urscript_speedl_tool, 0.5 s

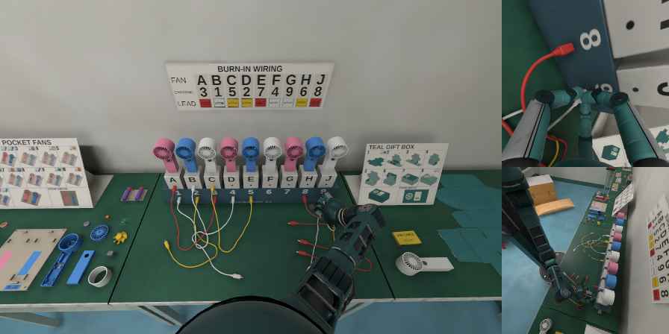R 300 697 493, -2 50 86, 75 -57 35, 1, tips 0 -13 150, 1 0 144, -11 7 151. Base. Head 0 46. Camera 757, 0 72 70, 100 0 0

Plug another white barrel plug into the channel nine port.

speedl(in_tool([0.005, 0.002, 0.008, 0.00, 0.00, 0.00]), a=5)
rq_move(220)
set_thumb([0.000, 0.007, -0.007])
set_index([-0.007, -0.003, -0.007])
set_middle([0.008, -0.004, -0.012])
set_base([0.000, 0.000, 0.000])
set_head([0.00, 0.00])
